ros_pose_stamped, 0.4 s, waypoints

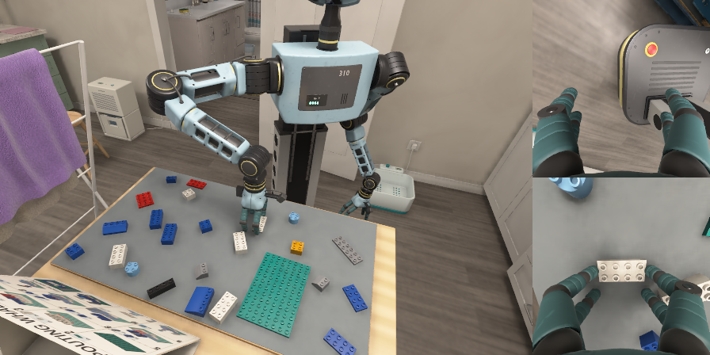R 348 -282 847, 0 0 -100, 90 -43 0, 60, tips 19 -37 132, 19 39 132, -19 37 132, -19 -38 132. L 58 268 469, 0 -18 -98, 0 -98 18, 112, tips 19 66 131, 19 -66 131, -19 -66 131, -19 66 131. Base. Camera 947 -386 1499, -76 17 -62, 20 98 3
right_pose: {position: {x: 0.3484, y: -0.2822, z: 0.8467}, orientation: {x: 0.844, y: 0.536, z: 0.000, w: 0.001}}
right_gripper: {position: 0.0598}
right_thumb: {thumb_x: 0.0185, thumb_y: -0.0372, thumb_z: 0.1316}
right_index: {index_x: 0.0186, index_y: 0.0388, index_z: 0.1317}
right_middle: {middle_x: -0.0186, middle_y: 0.0368, middle_z: 0.1317}
right_ring: {ring_x: -0.0186, ring_y: -0.0384, ring_z: 0.1316}
left_pose: {position: {x: 0.0579, y: 0.2683, z: 0.4685}, orientation: {x: 0.996, y: 0.001, z: 0.000, w: 0.088}}
left_gripper: {position: 0.1117}
left_thumb: {thumb_x: 0.0186, thumb_y: 0.0661, thumb_z: 0.1311}
left_index: {index_x: 0.0186, index_y: -0.0661, index_z: 0.1311}
left_middle: {middle_x: -0.0186, middle_y: -0.0661, middle_z: 0.1311}
left_ring: {ring_x: -0.0186, ring_y: 0.0661, ring_z: 0.1311}
base: {forward: 0.0000, left: 0.0000, turn_left: 0.000}

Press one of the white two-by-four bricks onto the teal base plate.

right_pose: {position: {x: 0.3488, y: -0.2827, z: 0.8415}, orientation: {x: 0.845, y: 0.535, z: -0.001, w: 0.000}}
right_gripper: {position: 0.0434}
right_thumb: {thumb_x: 0.0185, thumb_y: -0.0302, thumb_z: 0.1304}
right_index: {index_x: 0.0186, index_y: 0.0294, index_z: 0.1306}
right_middle: {middle_x: -0.0186, middle_y: 0.0269, middle_z: 0.1306}
right_ring: {ring_x: -0.0186, ring_y: -0.0274, ring_z: 0.1306}
left_pose: {position: {x: 0.0583, y: 0.2681, z: 0.4687}, orientation: {x: 0.996, y: 0.001, z: -0.001, w: 0.088}}
left_index: {index_x: 0.0186, index_y: -0.0661, index_z: 0.1310}
left_middle: {middle_x: -0.0186, middle_y: -0.0661, middle_z: 0.1310}
left_ring: {ring_x: -0.0186, ring_y: 0.0661, ring_z: 0.1310}
